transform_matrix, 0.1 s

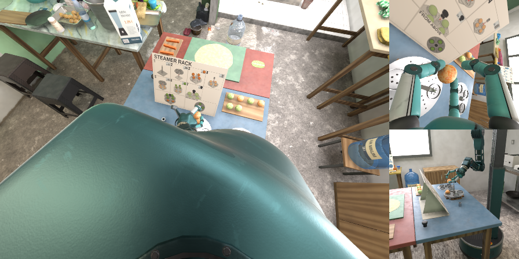R 338 213 170, 85 5 -53, 32 -84 43, 39, tips 0 -29 152, 22 13 151, -25 14 152. Base. Head 37 70. Camera 73 33 793, 28 21 -94, 61 -80 0
matrix: 0.422 0.321 0.848 0.338 0.537 -0.842 0.052 0.213 0.731 0.433 -0.528 0.170; gripper: 0.039; thumb: 0.000 -0.029 0.152; index: 0.022 0.013 0.151; middle: -0.025 0.014 0.152
base: 0.000 0.000 0.000
head: 0.651 1.217

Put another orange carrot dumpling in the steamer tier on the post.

matrix: 0.422 0.325 0.846 0.302 0.536 -0.842 0.057 0.241 0.731 0.430 -0.530 0.165; gripper: 0.025; thumb: 0.000 -0.026 0.151; middle: -0.021 0.012 0.150
